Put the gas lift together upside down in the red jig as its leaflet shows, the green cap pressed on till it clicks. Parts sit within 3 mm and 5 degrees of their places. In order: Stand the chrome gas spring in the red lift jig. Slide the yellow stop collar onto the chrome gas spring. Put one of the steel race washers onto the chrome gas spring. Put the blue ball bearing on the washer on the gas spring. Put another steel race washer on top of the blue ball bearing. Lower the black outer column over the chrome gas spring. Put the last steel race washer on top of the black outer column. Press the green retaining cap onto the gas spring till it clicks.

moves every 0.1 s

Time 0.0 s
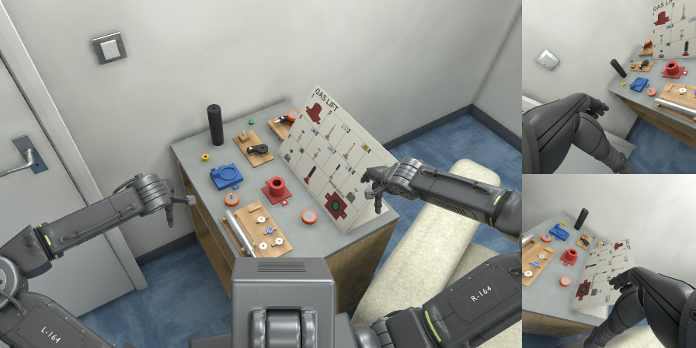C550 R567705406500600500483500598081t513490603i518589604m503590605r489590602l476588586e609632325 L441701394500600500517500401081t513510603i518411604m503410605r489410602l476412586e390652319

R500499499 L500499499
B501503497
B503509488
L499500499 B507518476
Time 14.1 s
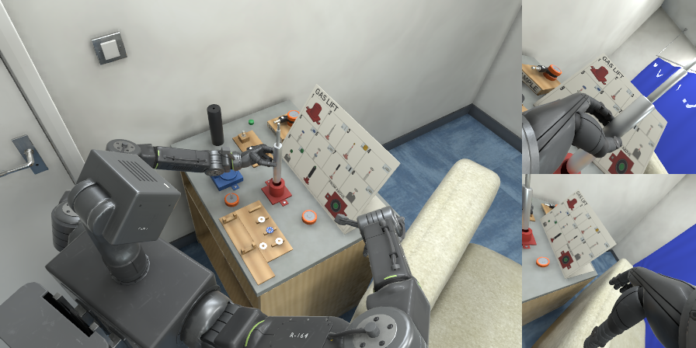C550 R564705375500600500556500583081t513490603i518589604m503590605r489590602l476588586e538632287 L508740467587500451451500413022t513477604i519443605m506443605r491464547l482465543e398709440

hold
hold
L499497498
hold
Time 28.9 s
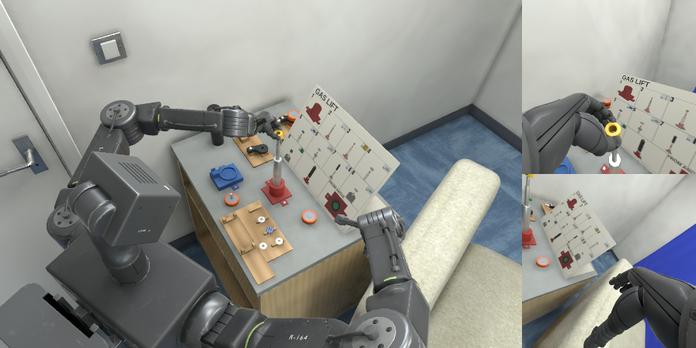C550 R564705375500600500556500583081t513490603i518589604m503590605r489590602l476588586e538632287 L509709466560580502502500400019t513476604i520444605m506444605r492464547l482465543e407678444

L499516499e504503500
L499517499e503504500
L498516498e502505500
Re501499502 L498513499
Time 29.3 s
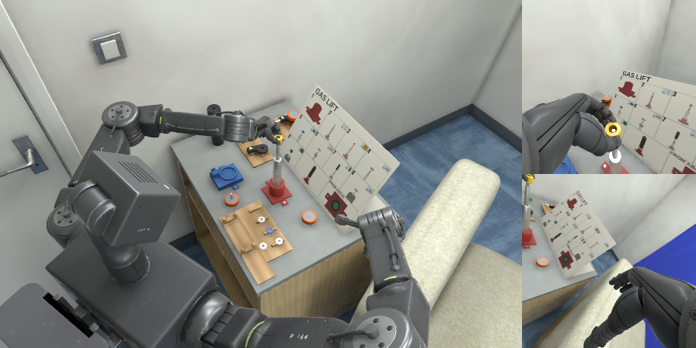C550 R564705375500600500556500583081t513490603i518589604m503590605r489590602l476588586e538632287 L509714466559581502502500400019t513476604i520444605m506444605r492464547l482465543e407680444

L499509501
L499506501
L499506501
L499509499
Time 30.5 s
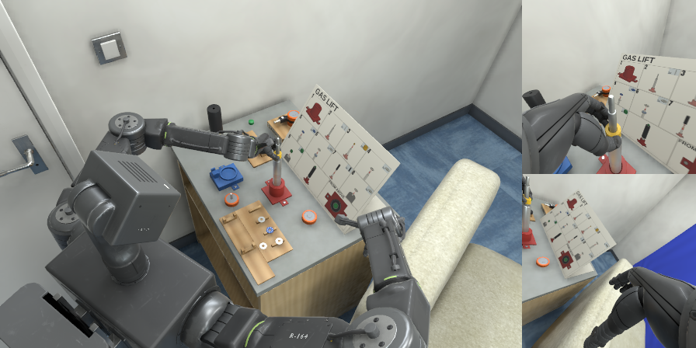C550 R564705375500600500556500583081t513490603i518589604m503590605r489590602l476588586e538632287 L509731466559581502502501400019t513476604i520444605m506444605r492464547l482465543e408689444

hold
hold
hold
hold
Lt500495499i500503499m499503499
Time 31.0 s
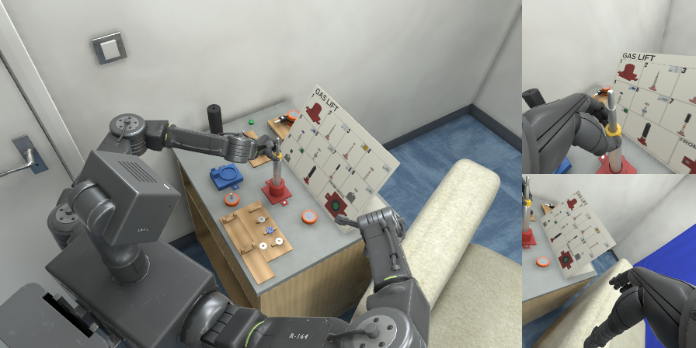C550 R564705375500600500556500583081t513490603i518589604m503590605r489590602l476588586e538632287 L509732466559581502502501400019t513476604i520444605m506444605r492464547l482465543e408689444

Lt500499500i500501500m500501500
Lt500501500i500499500m500499500
Lt500501500i500498500m501498500
Lt500502500i500497500m500497500
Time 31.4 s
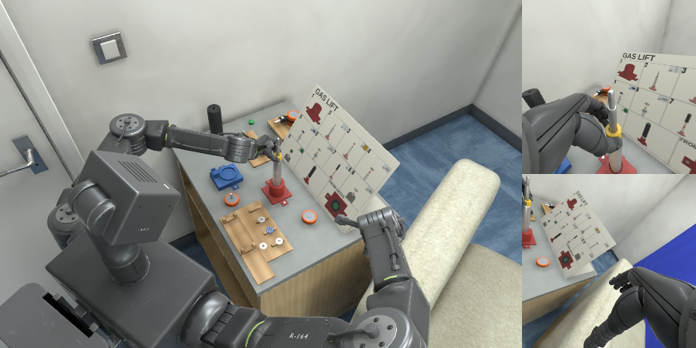C550 R564705375500600500556500583081t513490603i518589604m503590605r489590602l476588586e538632287 L509732466559581502502501400023t513478605i520443605m506443605r492464547l482465543e408689444

Lt500502500i500497500m500497500
Lt500505500i500495500m500496500r500500502l500500501
Lt500505500m500496500r500501503l501502503
Lr500502504l500502504
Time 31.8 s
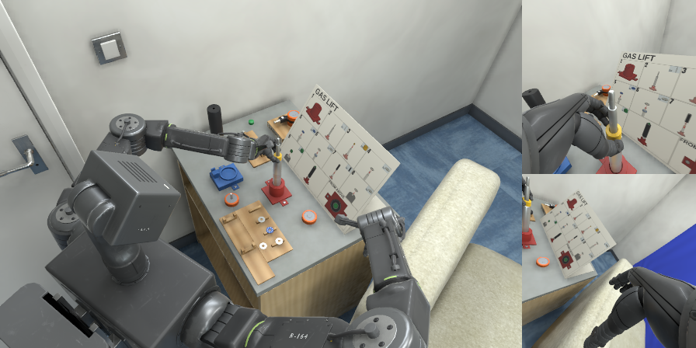C550 R564705375500600500556500583081t513490603i518589604m503590605r489590602l476588586e538632287 L509732466559581502502501400031t513482605i520438605m506439605r492465549l482466544e408689444

Lr500501505l500501502
L495498499l500500501
L490496499r500500503l500500501
L481493499
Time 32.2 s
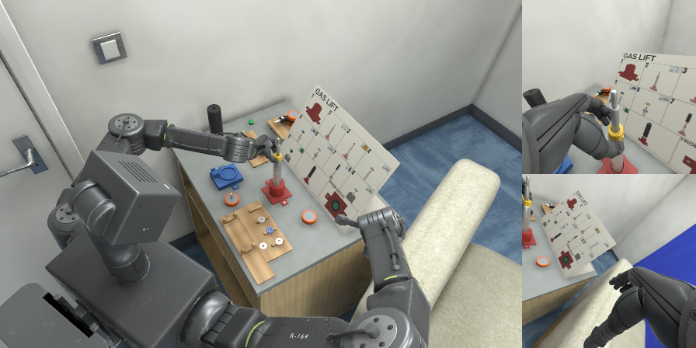C550 R564705375500600500556500583081t513490603i518589604m503590605r489590602l476588586e538632287 L507732466559581502502501400034t513484605i520437605m506437605r492466554l482467547e407689444

L472490499r500500502l500500501
L469489499l500500501e473493502
L475491499l501500503e478493501
Re501500502 L484494499
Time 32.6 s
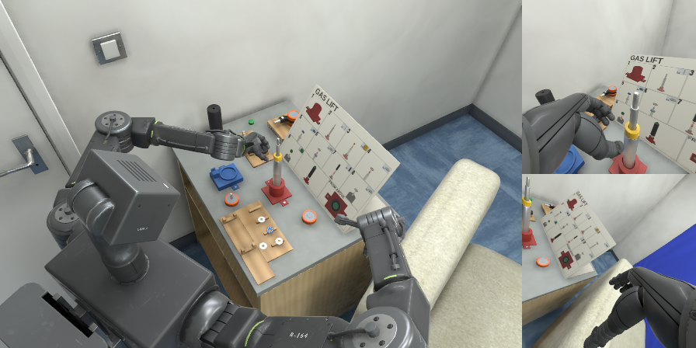C550 R564704375500600500556500583081t513490603i518589604m503590605r489590602l476588586e538631287 L499729466559581502502501400034t513484605i520437605m506437605r492466556l482467549e399688445

L492497499
hold
hold
hold
hold
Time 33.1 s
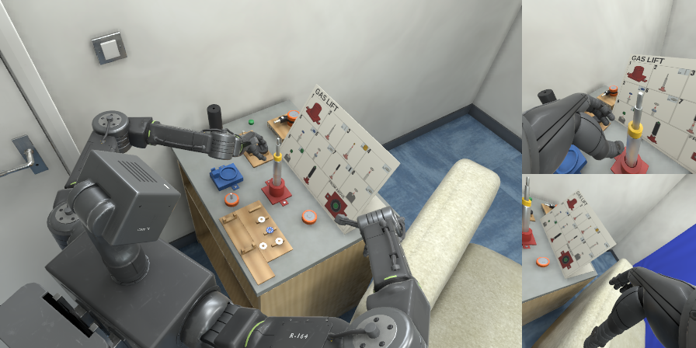C550 R564705375500600500556500583081t513490603i518589604m503590605r489590602l476588586e538632287 L498729466559581502502501400034t513484605i520437605m506437605r492466556l483467550e397688445

Lt500501500i500499500m500501500
Lt500507501i499492501m499508497
Lt500516501i496483501m499520483
Lt500522499i496478499m499525466
Lt500520497i495482497m500517466
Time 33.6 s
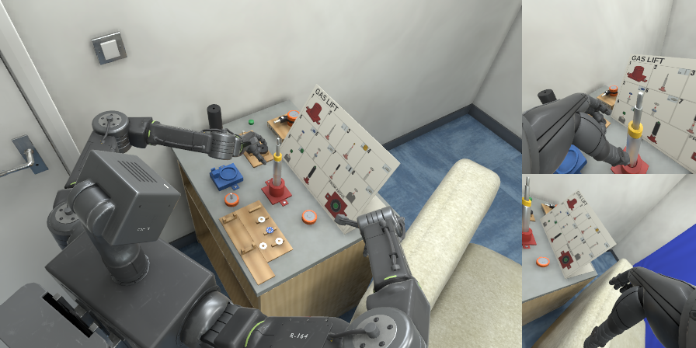C550 R564705375500600500556500583081t513490603i518589604m503590605r489590602l476588586e538632287 L498729466559581502502501400050t513502605i517417606m504462580r492466556l483467550e397688445

Lt500513498i498490498m501505476
Li497496499m501501492
Lm500500496
Lm500500498
L499500496500501501500t500495501i499505501
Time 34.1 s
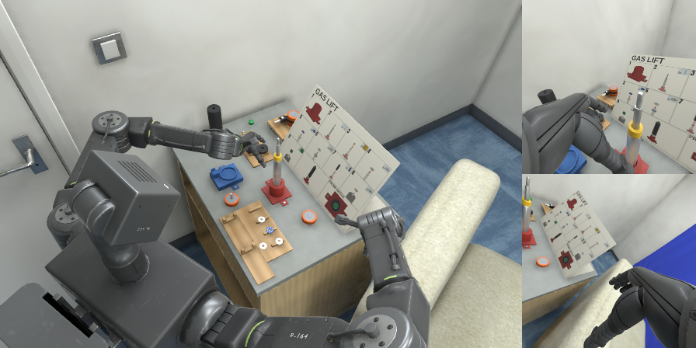C550 R564705375500600500556500583081t513490603i518589604m503590605r489590602l476588586e538632287 L498729466559581502502501400061t513510603i513411604m505463563r492466556l483467550e397688445

L499500491500502502500t500491500i499510499
L499502479501504505500t500488496i500515491e506496500
L499503464502507508500t500487489i500514487e509494500
L500505449503511511500t500489488i501510489e515489500
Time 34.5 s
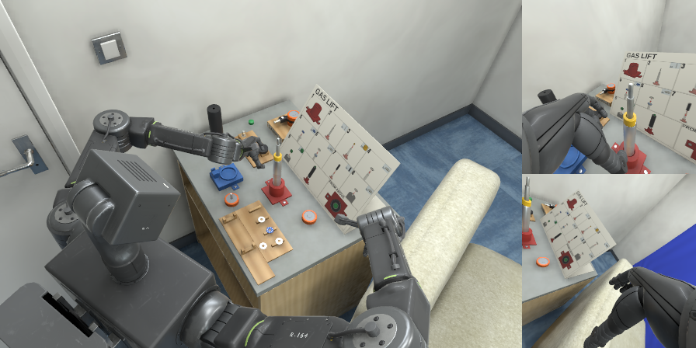C550 R564705375500600500556500583081t513490603i518589604m503590605r489590602l476588586e538631287 L498730459555584500497502400035t513495597i513430594m505463563r492466556l483467550e398687445

L500507435504514514500t501489491i501509495e522479499
L501510428505515516500t501489496i501508499e533467497
L500515426505516518500t500498499i500501499m500500499r500500499l500500499e543459493
L500524431505517518500t500499499i500502500e550455488
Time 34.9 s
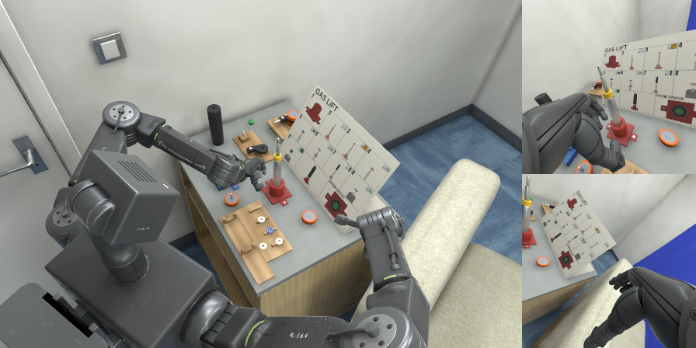C550 R564705375500600500556500583081t513490603i518589604m503590605r489590602l476588586e538632287 L499733438541591497481505402023t514486591i514437591m505463562r492466555l482467550e406679444

L499535440505517519500t500498499i500502500e554461484
L499547450505516519500e554479483
L499558459505516519500t500497500r500500501l500500501e553502483
L499566465505516519500t500499500i500503499r499500500l500500501
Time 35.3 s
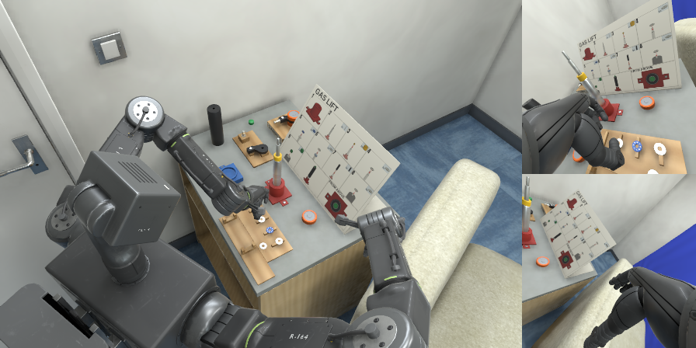C550 R564705375500600500556500583081t513490603i518589604m503590605r489590602l476588586e538632287 L498748422521598497464505407019t514483590i514439592m505463562r492466555l482467550e422671440

L500569468504516518500t500499500i500500499
L500568471504515516500i500499500
L500562475503513513500
L499551481503510510500
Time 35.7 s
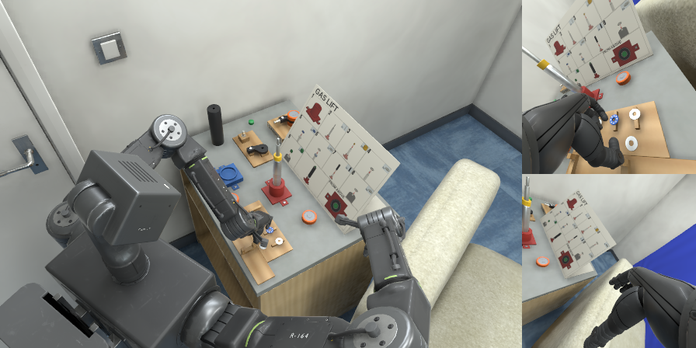C550 R564705375500600500556500583081t513490603i518589604m503590605r489590602l476588586e538631287 L498769414504600499449501414018t514482590i514439591m505463562r491466555l482467550e435682435

L499538488
L499524493501504503500
hold
L499505499
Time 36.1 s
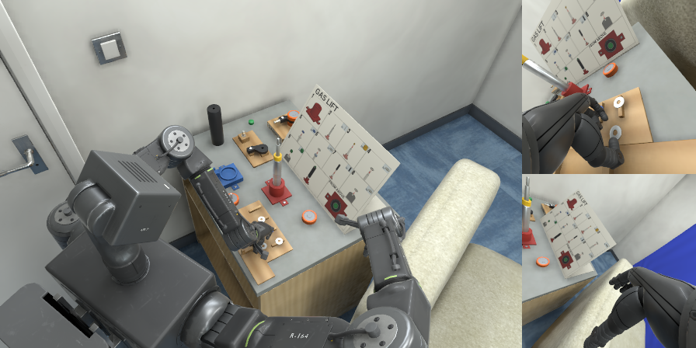C550 R564705375500600500556500583081t513490603i518589604m503590605r489590602l476588586e538631287 L498776412500600500446500416019t513482590i514439591m505463562r491466555l482467550e439689433

L499501500500500500500
hold
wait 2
L499503500
L499506500
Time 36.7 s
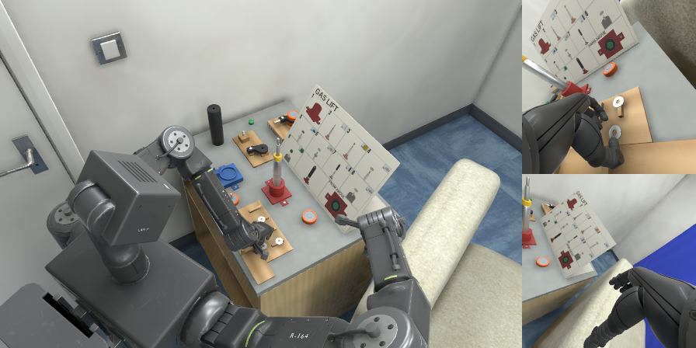C550 R564705375500600500556500583081t513490603i518589604m503590605r489590602l476588586e538631287 L498777412500600500446500416019t513482590i514439591m505463562r491466555l482467550e439689433

L499510500
L499511500
L499508500
L499505500
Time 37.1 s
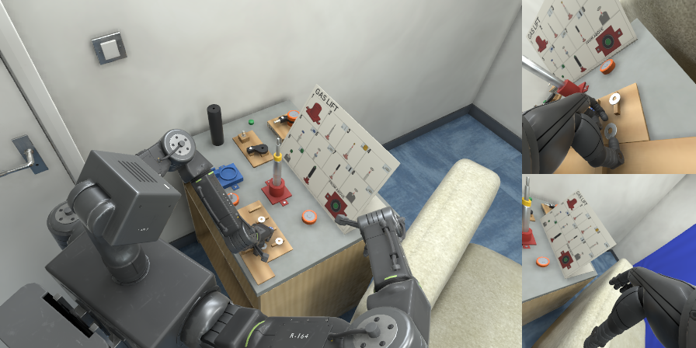C550 R564705375500600500556500583081t513490603i518589604m503590605r489590602l476588586e538631287 L498780412500600500446500416019t513482590i514439591m505463562r491466555l482467550e439691432

hold
hold
hold
Lt501495500i501504500
hold
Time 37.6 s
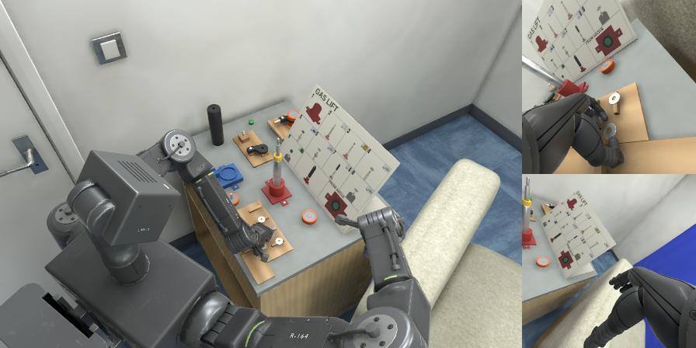C550 R564705375500600500556500583081t513490603i518589604m503590605r489590602l476588586e538631287 L498780412500600500446500416018t514481590i514439591m505463562r491466555l482467550e439692432

Li501504501
L499500499i500504501
Lt500499500i500504501
Lt500499500i500504500
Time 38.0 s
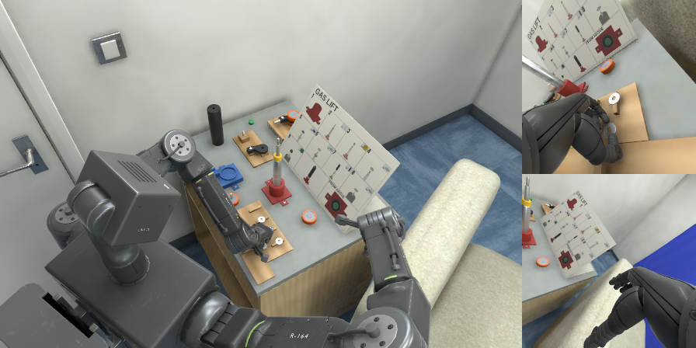C550 R564705375500600500556500583081t513490603i518589604m503590605r489590602l476588586e538631287 L498780412500600500446500416010t514477590i515445591m505463562r491466555l482467550e439692432

Lt500498500i500505500m500500501
Lt500501500i500501500
Lt500498499i500503499m500500499l500500499
Lt501496498i501504498m500500497r500500497l500500498
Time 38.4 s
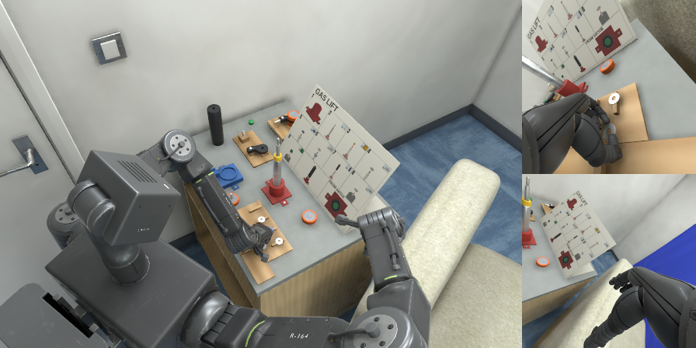C550 R564705375500600500556500583081t513490603i518589604m503590605r489590602l476588586e538631287 L498780412500600500446500416010t514477590i515446591m505463562r491466555l482467550e439692432

Ll501500498
Lt501495498i501505498m500500497l501500498
Lt500495498m500500497r500500498l501500498
Lr500500498
Lm500500497r500500498l500500498
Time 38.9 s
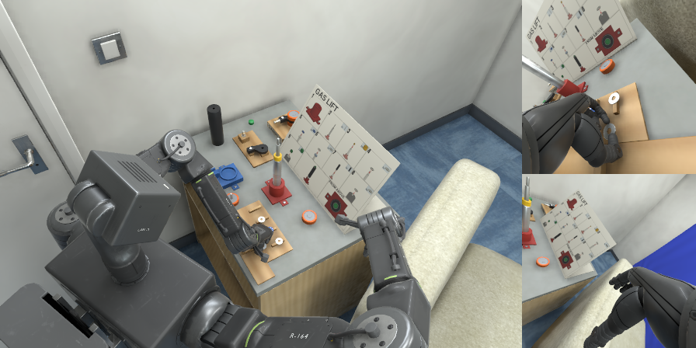C550 R564705375500600500556500583081t513490603i518589604m503590605r489590602l476588586e538631287 L498780412500600500446500416010t514477590i515446591m505463558r491466552l482467547e439692432

hold
Lm500500498r500500498l500500498
L499498500m500500498r500499498
L499495500e501495500
L499486501m500499498r500499498l500499498e499488502
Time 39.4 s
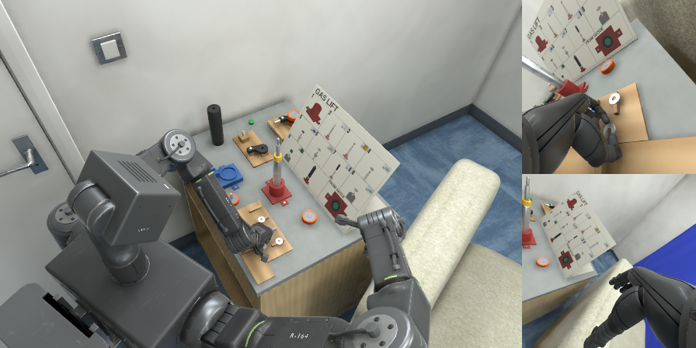C550 R564705375500600500556500583081t513490603i518589604m503590605r489590602l476588586e538631287 L498780412500600500446500416010t514477591i515446591m505463554r492466549l482467545e439692432

L499473502e497478504
L500458506500502499500e491468508
L501445510500503499500e487458508
L502434514499504499500e479450510
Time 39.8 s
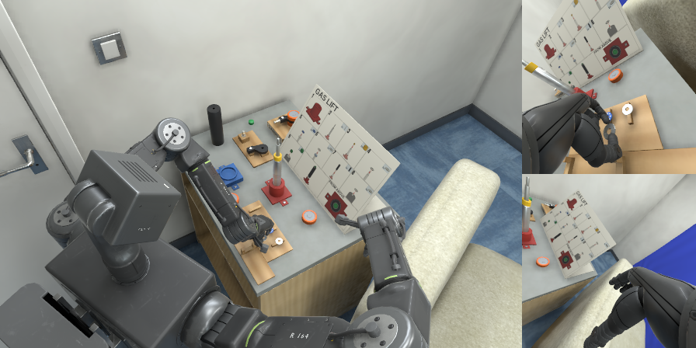C550 R564705375500600500556500583081t513490603i518589604m503590605r489590602l476588586e538631287 L499768414501600500444501417010t514477591i515446591m505462553r492465547l482466543e437683434

L503427516499505499500r500499499l500499500e474447509
L503423517499505499500e472447506
L502422518499505500500e469448504
L502421518499505500500e468451501
